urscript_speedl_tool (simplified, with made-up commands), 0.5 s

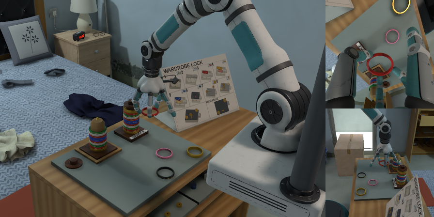R -13 708 1333, 0 100 0, -60 0 -80, 66, tips 0 -40 146, 94 -30 144, 25 33 146, -25 33 147, -97 -32 142. Base. Camera 908, 2 47 88, 100 -5 0

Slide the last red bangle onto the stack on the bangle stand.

speedl(in_tool([-0.160, 0.175, -0.034, 0.00, 0.00, 0.00]), a=5)
rq_move(173)
set_thumb([0.000, 0.000, 0.000])
set_index([0.000, 0.000, 0.000])
set_middle([0.000, 0.000, 0.000])
set_ring([0.000, 0.000, 0.000])
set_little([0.000, 0.000, 0.000])
set_base([0.000, 0.000, 0.000])
